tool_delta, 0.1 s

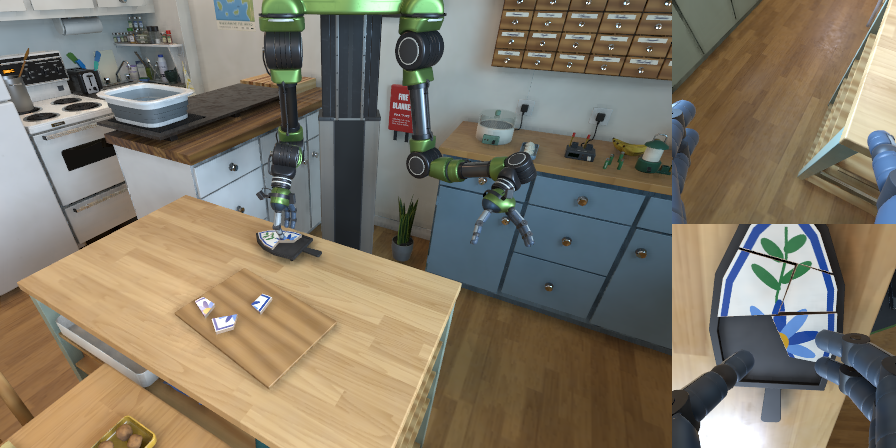R -165 659 1024, 4 100 1, 29 -2 96, 46, tips 0 -32 145, 12 32 147, -12 31 146. L 467 604 879, -5 66 -75, -99 5 11, 126, tips 0 75 145, 12 -74 147, -12 -74 147. Base. Camera 1591, 0 53 85, 100 0 0

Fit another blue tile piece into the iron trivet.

R517444480551492502498t500499500i500499500m500499500 L500500499500500500500 B500500500
